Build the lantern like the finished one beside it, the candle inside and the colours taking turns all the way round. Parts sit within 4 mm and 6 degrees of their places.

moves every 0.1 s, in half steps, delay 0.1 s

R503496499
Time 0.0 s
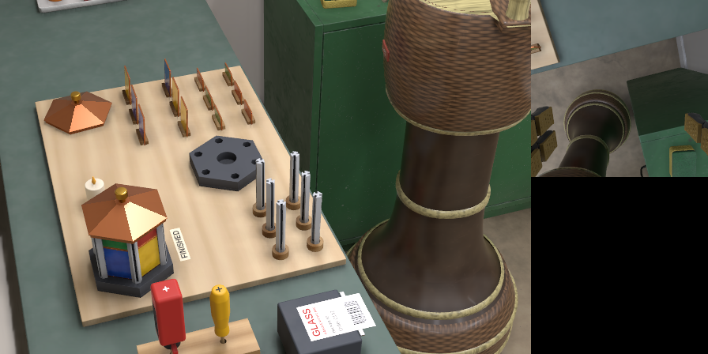C540 R492736748500600500491500600132e567596725

B502502500
B508508500
B516515500
B524522500
B530528500
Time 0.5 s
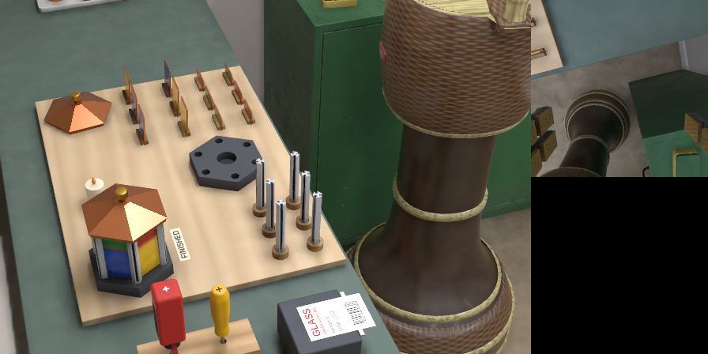C540 R489736744500600499491501600132e563596722

B533531500
B535533500
B535532500
B532530500
B527525500
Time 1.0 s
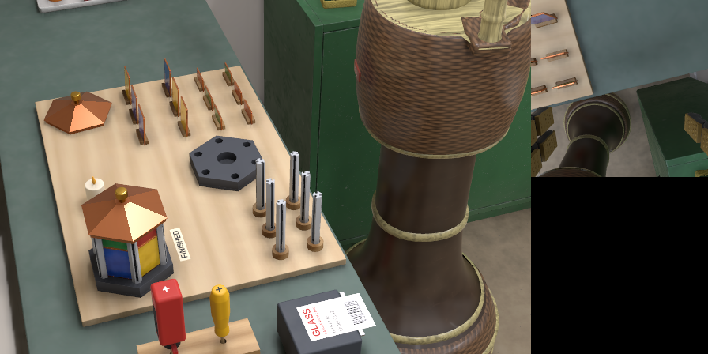C540 R470736723500600500491500600132e545596701

B520519500
B513512501
hold
hold
R504494505500500500460 B500500500
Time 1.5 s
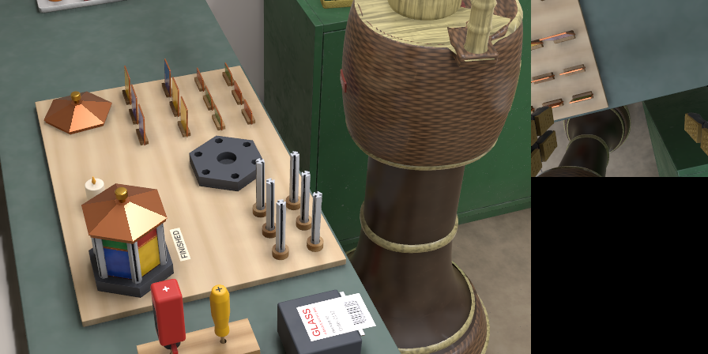C540 R465736717500600500490500600132e540595694

R500482500500498500460
R497470493500496500460
R501460484500496500500
R510456473500494500460
R516454456500492500460
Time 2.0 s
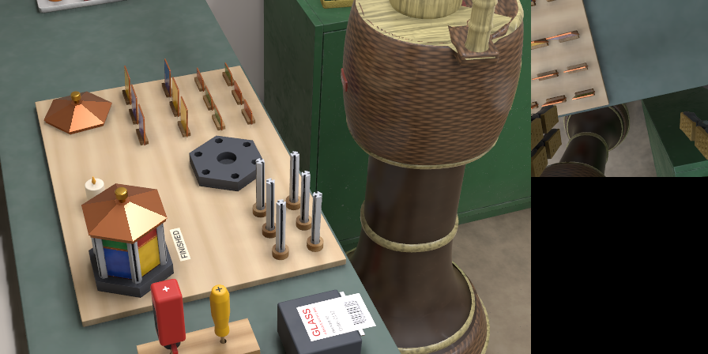C540 R465730715500600500488500599122e542594693

R520458439500492500460
R523472420500492500460
R524488406500490500460
R526500396498490499500
R527502394498490499500
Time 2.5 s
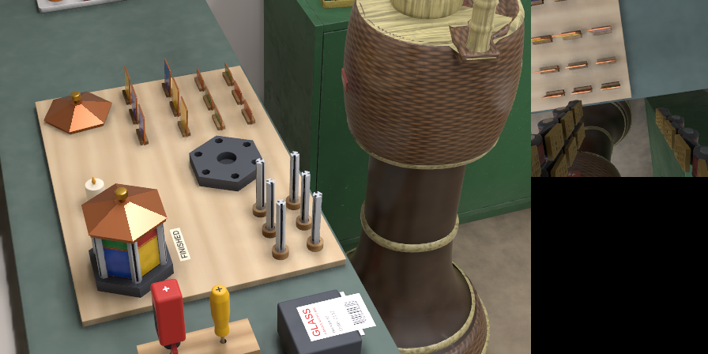C540 R471723696500600501480499598077e552589685

R529504395498490499500
R532504395497490501500
R530504393497490501500
R530504393498492499500
R527504394498492499500
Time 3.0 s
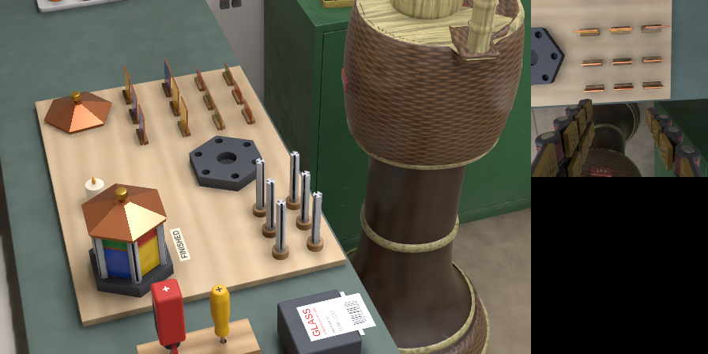C540 R479724664500600501470499596060e558587675

R529504395496490500500
R529504395496490500500
R529504395497490501500
R529504395497490501500
R529504395497490498500
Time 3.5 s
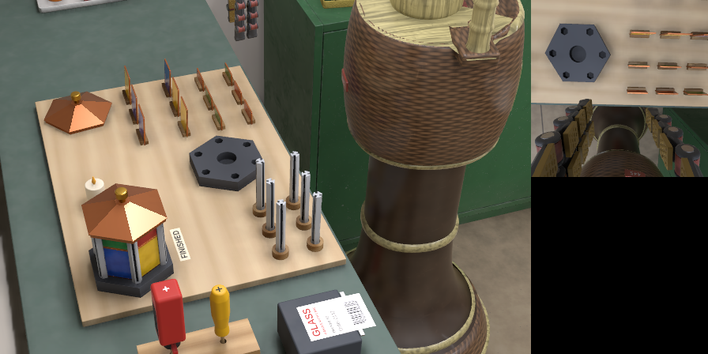C540 R486726638499600501463498593060e560587669

R529504395497490498500
R527504394497492501500
R529504395497492501500
R529502395496490500500
R529502395497490498500
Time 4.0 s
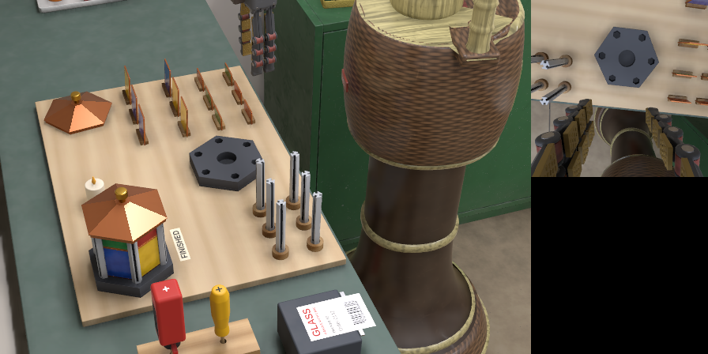C540 R494728607500600501454499589060e557590656

R528502397498490499500
R525504409497492501500
R521502426497492501500
R516500446
R511500464497496498500
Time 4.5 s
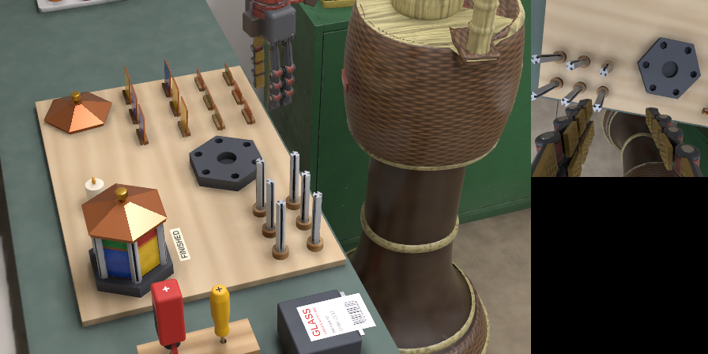C540 R500729585499600501448499585060e556593647

R506500483
hold
R502496501499500502500
hold
hold
